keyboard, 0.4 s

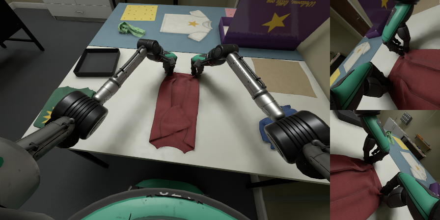R 145 497 528, -2 100 3, -47 -3 88, 1, tips 15 36 125, 22 52 126, 4 53 126, -13 47 122, -28 48 110. L 19 497 548, 2 100 3, -66 4 -75, 0, tips 15 -36 126, 21 -50 125, 3 -51 126, -12 -48 122, -28 -49 110. Base. Head 6 51. Camera 1297, -1 84 54, 100 1 0

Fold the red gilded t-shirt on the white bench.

R> r23 s11 i1 x1 thumb 2 9 -6 index -1 -4 -3 middle 0 -3 -2 L> a3 r24 s10 i1 l1 thumb 3 -28 -14 index -2 16 -7 middle 1 9 -4
